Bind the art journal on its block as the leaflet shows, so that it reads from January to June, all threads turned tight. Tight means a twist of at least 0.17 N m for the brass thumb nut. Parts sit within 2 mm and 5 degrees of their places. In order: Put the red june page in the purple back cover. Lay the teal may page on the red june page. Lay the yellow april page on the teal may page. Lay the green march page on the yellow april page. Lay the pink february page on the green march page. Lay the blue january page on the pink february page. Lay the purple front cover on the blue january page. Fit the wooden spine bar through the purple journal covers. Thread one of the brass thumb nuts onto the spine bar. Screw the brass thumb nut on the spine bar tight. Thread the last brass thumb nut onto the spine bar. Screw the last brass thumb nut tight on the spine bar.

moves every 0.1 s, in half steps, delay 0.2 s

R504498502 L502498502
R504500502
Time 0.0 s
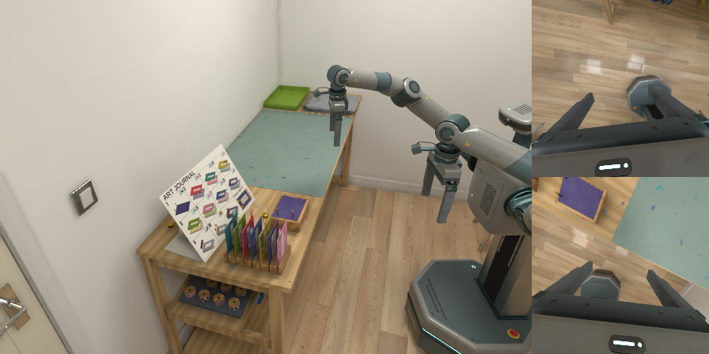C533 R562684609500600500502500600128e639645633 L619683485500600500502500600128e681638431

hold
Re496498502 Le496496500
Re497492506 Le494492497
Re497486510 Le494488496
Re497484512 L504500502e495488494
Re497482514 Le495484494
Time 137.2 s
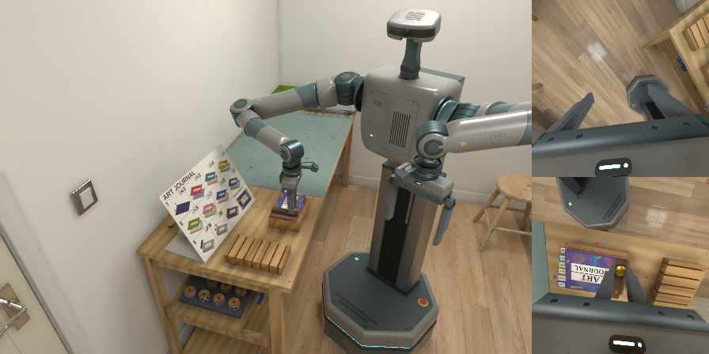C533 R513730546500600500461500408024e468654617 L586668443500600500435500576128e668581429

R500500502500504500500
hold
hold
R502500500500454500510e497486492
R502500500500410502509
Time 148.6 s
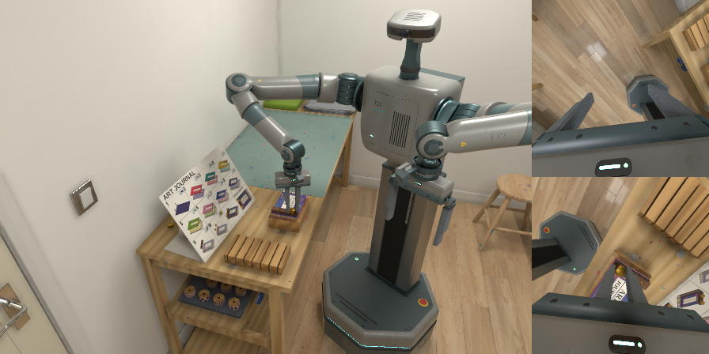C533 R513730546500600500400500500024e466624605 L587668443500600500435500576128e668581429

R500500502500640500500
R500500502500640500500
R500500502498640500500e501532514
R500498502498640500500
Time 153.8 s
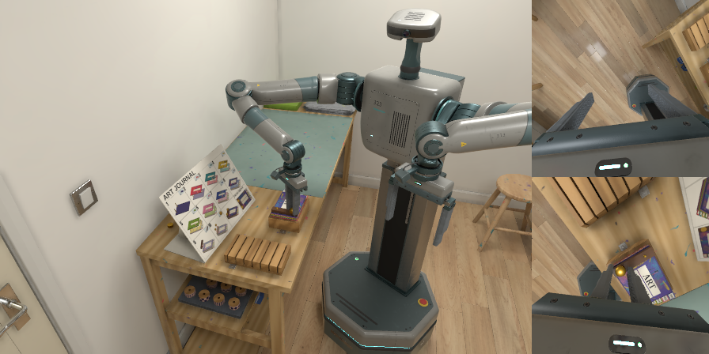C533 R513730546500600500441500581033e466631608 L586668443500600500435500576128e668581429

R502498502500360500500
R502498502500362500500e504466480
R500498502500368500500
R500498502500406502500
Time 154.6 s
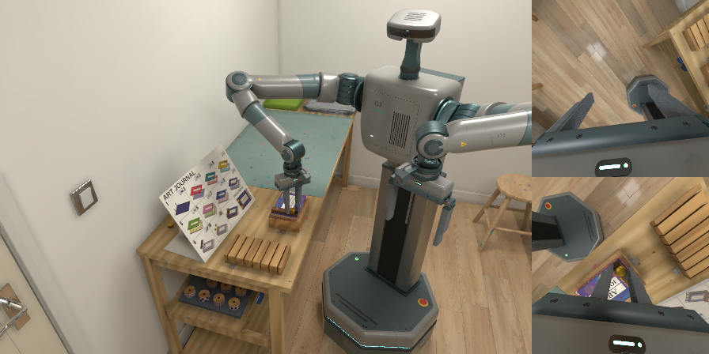C533 R513730546499600500408499461033e466621603 L586668443500600500435500576128e668581429

hold
hold
R500500502500508500500
R500500502500546500500
R500500502500590500500e497520510
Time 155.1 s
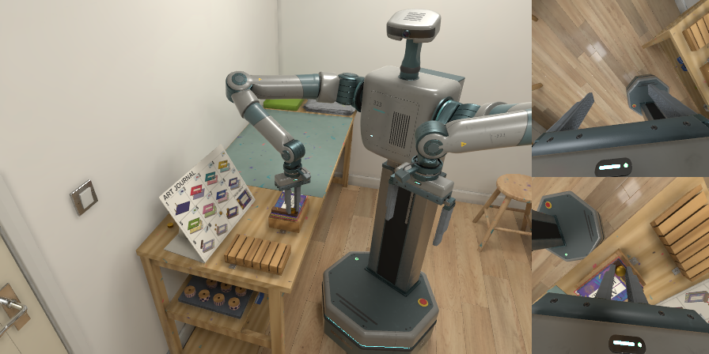C533 R513730546499600500408499461024e466621603 L586668443500600500435500576128e668581429

R500500502500624500500
R500500502498636500500
R500500502498638500500e499532514
R500500502498640500500
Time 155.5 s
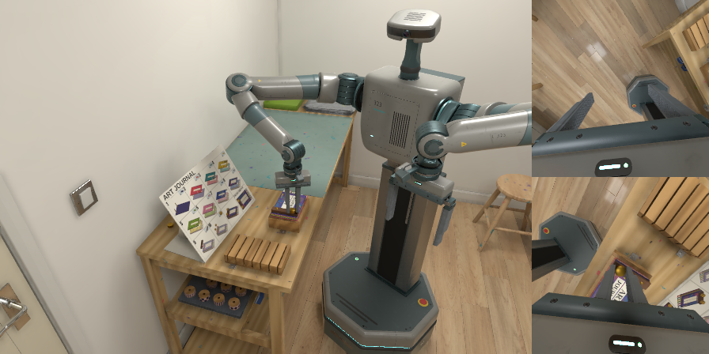C533 R513730546499600500400499501024e466624604 L587668443500600500435500576128e668581429

R500500502498640500500
R500500502498640500500e499530516
R500500502498640500500
R500500502498640500500
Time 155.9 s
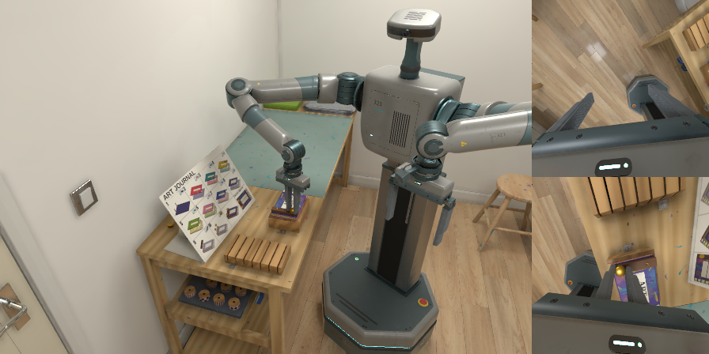C533 R513730546499600500433499574024e466629607 L587668443500600500435500576128e668581429

R500500502498640500500e501532514
R500500502498640500500
R500500502498640500500e501526512
R500500502498640500500
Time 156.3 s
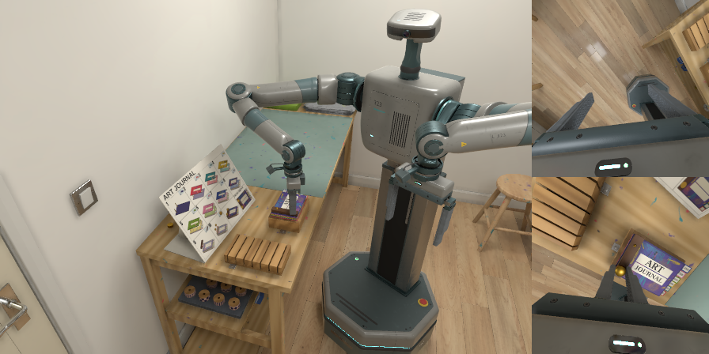C533 R513730546499600500509500600024e466635610 L587668443500600500435500576128e668581429

R500500502498640500500
R500500502498640500500e503528510
R500500502498640500500
R500500502500638500500
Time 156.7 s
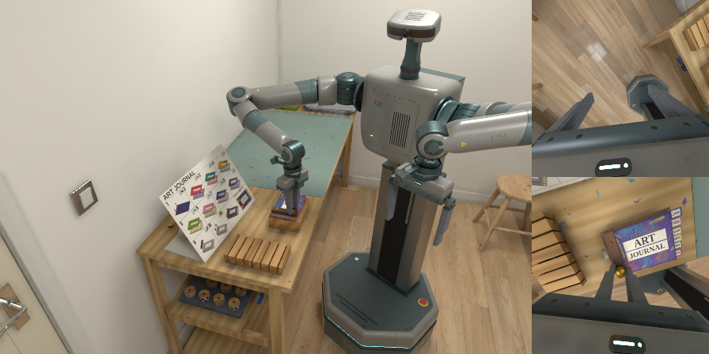C533 R513730546500600500579500561024e466640612 L587668443500600500435500576128e668581429

R500500502500640500500e503528508
R500500502500640500500
R500500502500640502500
R500500502500640502500e503528506
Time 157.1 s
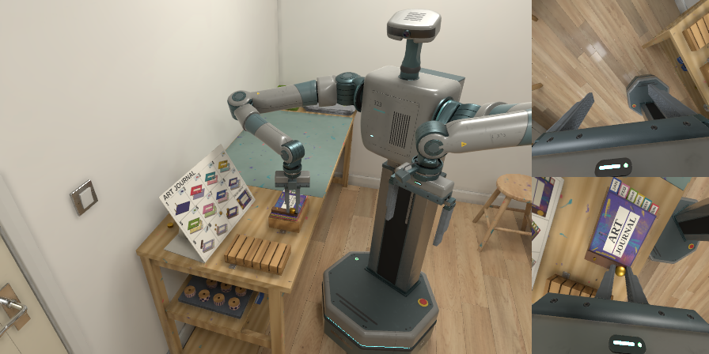C533 R513730546500600500599500483024e466645614 L587668443500600500435500576128e668581429

R500500502498640502500
R500500502498640500500e505522506
R500500502498640500500
R500500502500640500500
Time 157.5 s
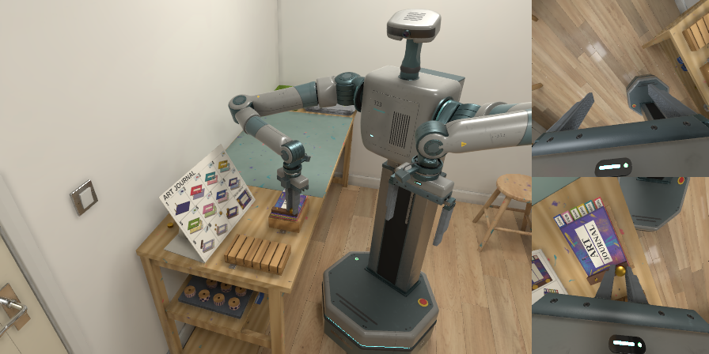C533 R513730546500600500554500416024e467649616 L586668443500600500435500576128e668581429

R500500502500640500500
R500500502500632500500e506524504
R500500502500594500500
hold
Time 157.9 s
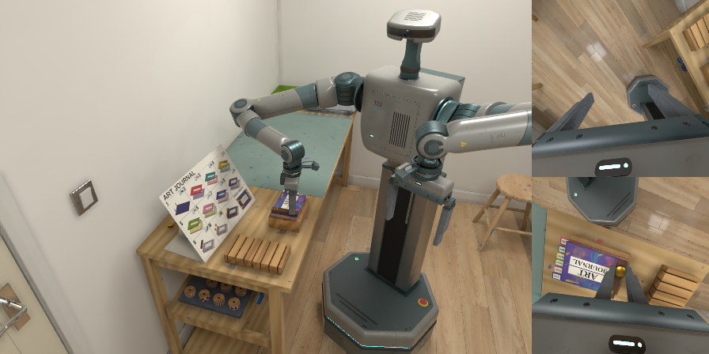C533 R513730546500600500474500403024e468654617 L587668443500600500435500576128e668581429

hold
hold
hold
R500498502500454502510
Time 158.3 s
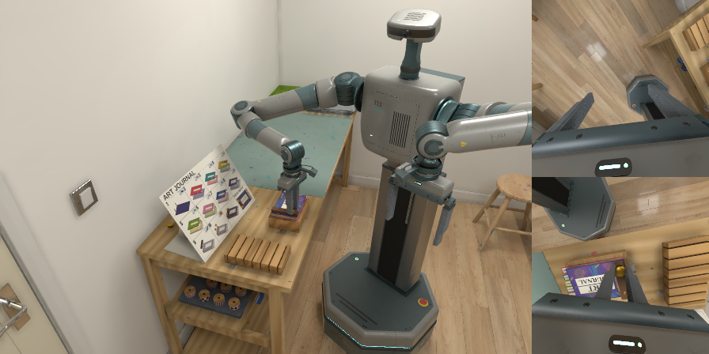C533 R513730546500600500438500422024e468656618 L587668443500600500435500576128e668581429

R500498502500408502509
R500498502500370500500e495474492
R502500500500362500500
R502498500500360500500
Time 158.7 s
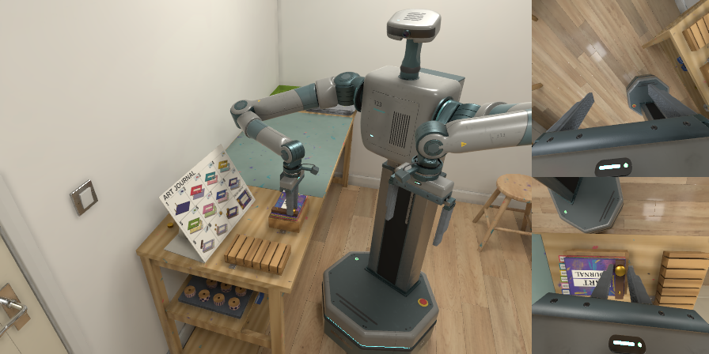C533 R513730546499600500464500407033e468655617 L586668443500600500435500576128e668581429

R504498502500360500500e495472490
R502498502500360500500
R502498502500360500500e495468490
R502498500500360500500
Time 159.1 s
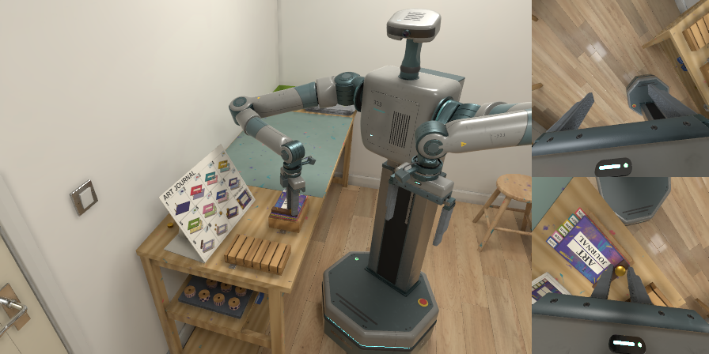C533 R513730546499600500545500411033e467651616 L586668443500600500435500576128e668581429

R500498502500360500500
R502500502502360500500e495472488
R500498502500360500500
R502498500500360500500e495466488
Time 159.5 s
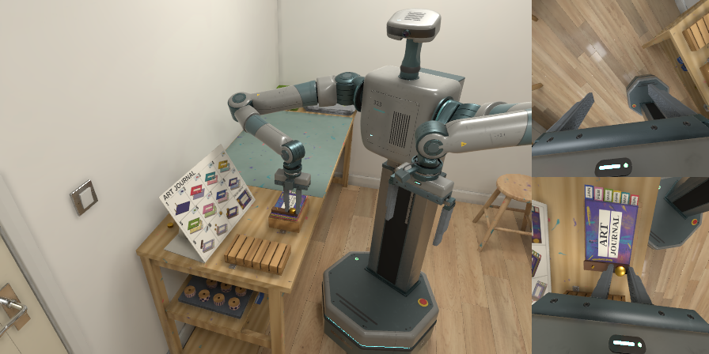C533 R513730546500600500596500473033e466646615 L586668443500600500435500576128e668581429

R502498502500360500500
R502498502500360500500
R502498502502360500500e497468484
R500498502502362500500
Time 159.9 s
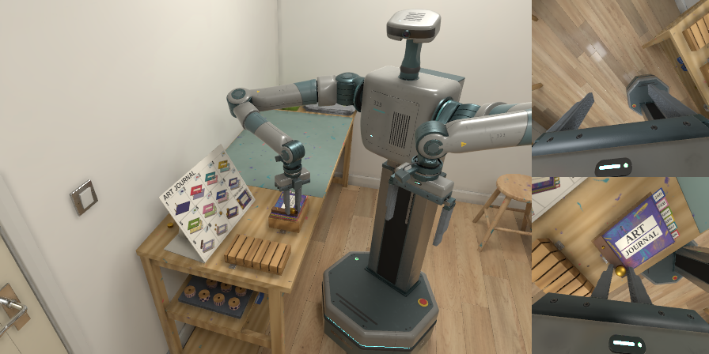C533 R513730546499600500585501552033e466641613 L586668443500600500435500576128e668582429

R500498502502362500500
R500498502500360500500e501474486
R502498502500360500500
R502498502500360500500e499468484
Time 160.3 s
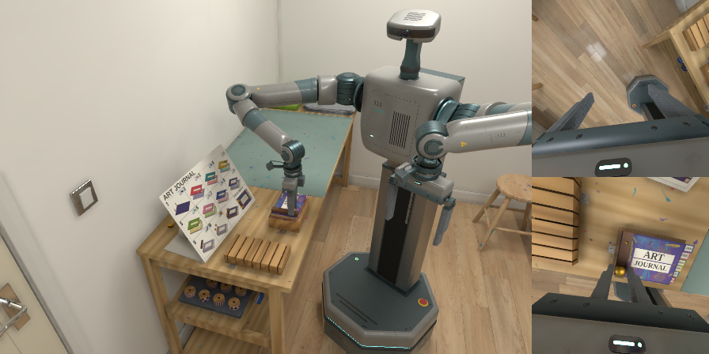C533 R513730546500600500520500598033e466636610 L586668443500600500435500576128e668581429

R502500502500360500500
R500498500500360500500e502466482
R500500502502360500500
R500498502500360500500e504464478
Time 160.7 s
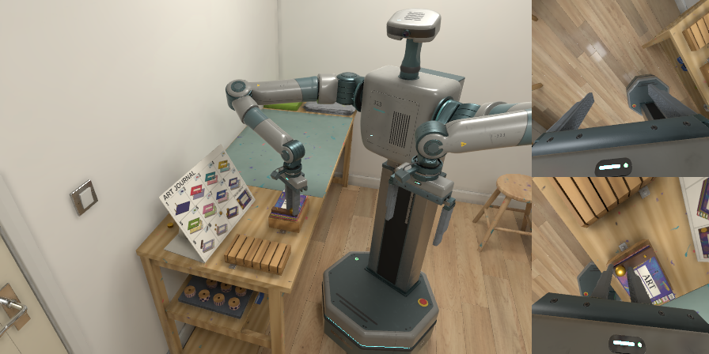C533 R513730546500600500441500580033e466631608 L586668443500600500435500576128e668581429

R502498502500360500500
R502498502500360500500
R502498502500368502500
R500498502500406502500e503478484
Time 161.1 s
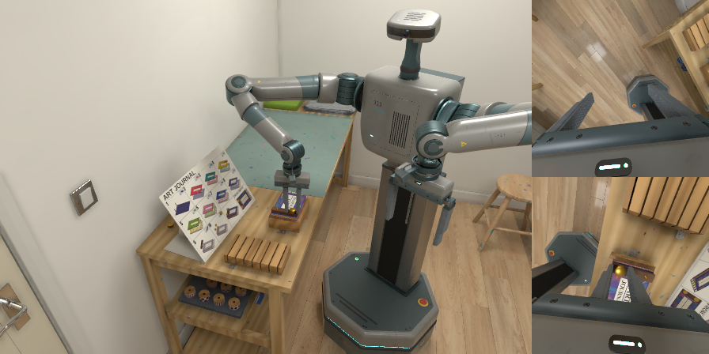C533 R513730546500600500401500511033e466625606 L586668443500600500435500576128e668581429

hold
hold
R502500502500498500482
hold
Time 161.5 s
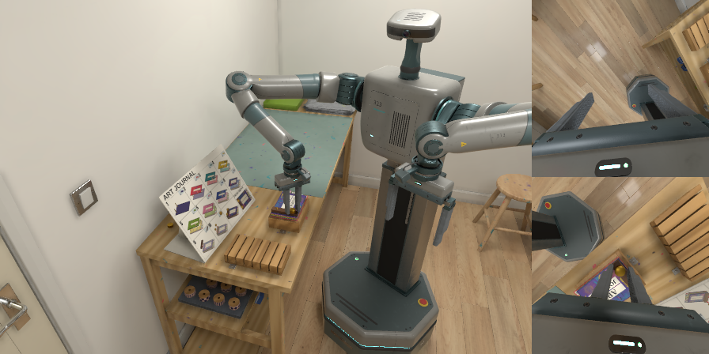C533 R513730546499600500408499460033e466621603 L586668443500600500435500576128e668581429

hold
hold
R500500502500508500500
R500500502500546500500
R500500502500590500500
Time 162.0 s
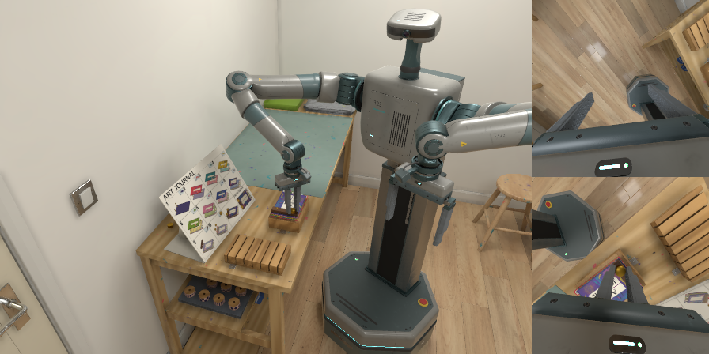C533 R513730546500600500408499460024e466621603 L586668443500600500435500576128e668581429

R500500502500624500500e497526512
R500500502500636500500
R500500502498638500500
R500500502498640500500
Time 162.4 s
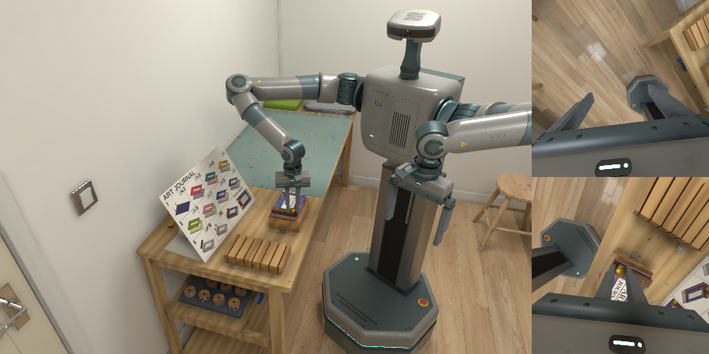C533 R513730546499600500401499510024e466624605 L586668443500600500435500576128e668581429

R500500502498640500500e498534518
R500500502498640500500
R502500502498640500500e499526514
R500500502498640500500
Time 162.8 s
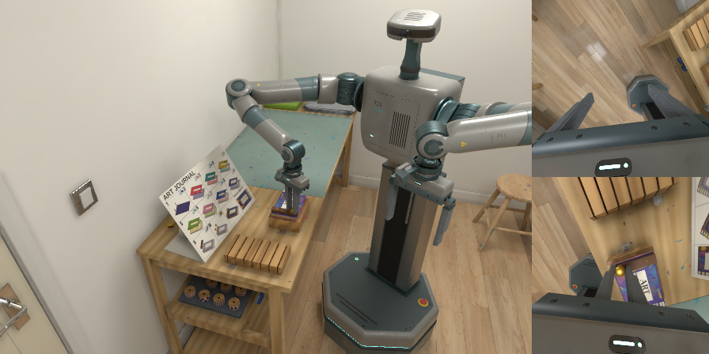C533 R513730546499600500440500580024e466630608 L587668443500600500435500576128e668581429

R500500502498640500500
R500500502498640500500e501528512
R500500502498640500500
R500500502498640500500
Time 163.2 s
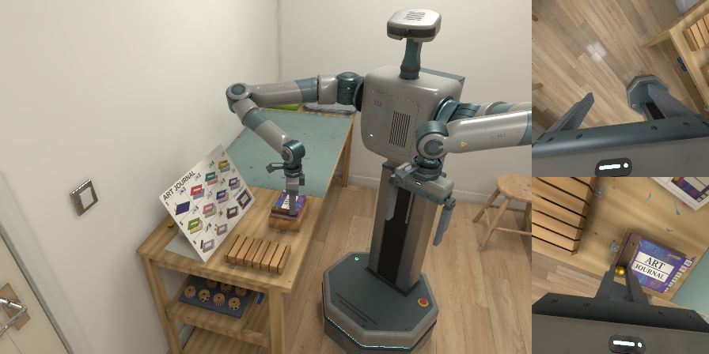C533 R513730546499600500519500598024e466635610 L587668443500600500435500576128e668581429

R500500502498640500500e503532512
R500500502498640500500
R500500502498640500500e503524508
R500500502500640500500
